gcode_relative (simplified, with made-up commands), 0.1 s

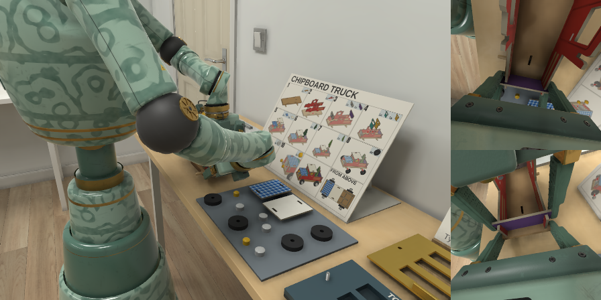R 327 -86 37, -13 77 -62, 99 16 0, 91. L 324 -68 68, 3 -13 -99, 99 16 1, 91. Base. Camera 79 -873 450, 28 88 -39, 95 -31 0

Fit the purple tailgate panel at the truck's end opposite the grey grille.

T1 G91 G1 X0.0 Y0.0 Z0.0 A0.0 B0.0 C0.0 S81.2
T2 G91 G1 X0.5 Y-0.2 Z-0.6 A0.0 B0.0 C0.0 S80.8
